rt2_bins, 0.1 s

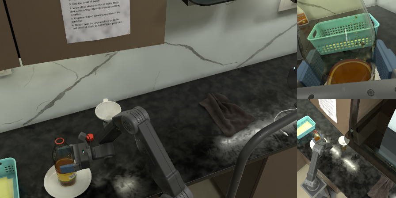R 356 331 148, 13 99 0, 99 -13 0, 82. Camera -607 398 1336, 67 -30 -68, -40 -92 2

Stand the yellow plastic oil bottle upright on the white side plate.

0 128 128 128 128 128 128 0
